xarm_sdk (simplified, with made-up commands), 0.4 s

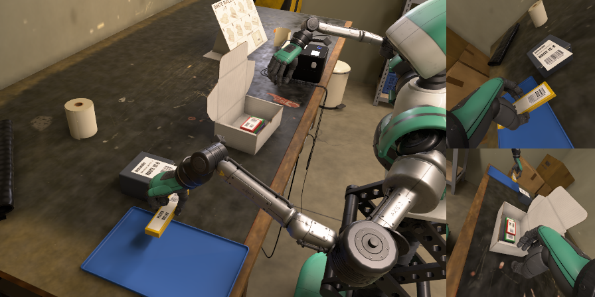R 473 -296 149, 6 11 -99, 46 88 12, 33, tips 15 23 125, 21 71 125, 4 71 125, -13 72 121, -27 73 109. L 578 415 100, 1 1 -100, -100 0 -1, 31, tips 15 -24 124, 24 -70 125, 6 -70 125, -10 -43 56, -22 -42 51. Base. Camera 259 981 748, 26 -77 -59, -93 -35 5
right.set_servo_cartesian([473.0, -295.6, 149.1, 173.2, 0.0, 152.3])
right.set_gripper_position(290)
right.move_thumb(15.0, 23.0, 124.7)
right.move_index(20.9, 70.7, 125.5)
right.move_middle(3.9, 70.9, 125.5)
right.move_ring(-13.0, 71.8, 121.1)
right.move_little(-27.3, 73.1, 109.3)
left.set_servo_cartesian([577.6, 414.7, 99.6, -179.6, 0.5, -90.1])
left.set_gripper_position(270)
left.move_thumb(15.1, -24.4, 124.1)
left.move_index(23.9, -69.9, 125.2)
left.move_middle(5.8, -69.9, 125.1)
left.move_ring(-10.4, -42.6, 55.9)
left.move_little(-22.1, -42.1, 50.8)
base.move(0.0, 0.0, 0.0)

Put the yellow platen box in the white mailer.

right.set_gripper_position(294)
right.move_thumb(15.0, 22.9, 124.7)
right.move_middle(3.8, 71.5, 125.5)
right.move_little(-27.5, 72.4, 109.3)
left.set_servo_cartesian([570.8, 321.6, 124.0, -179.8, 0.0, -91.7])
left.set_gripper_position(140)
left.move_thumb(16.9, -45.5, 117.9)
left.move_index(22.3, -59.2, 122.5)
left.move_middle(5.4, -58.4, 121.2)
left.move_ring(-10.6, -42.8, 55.8)
left.move_little(-21.6, -41.7, 51.1)
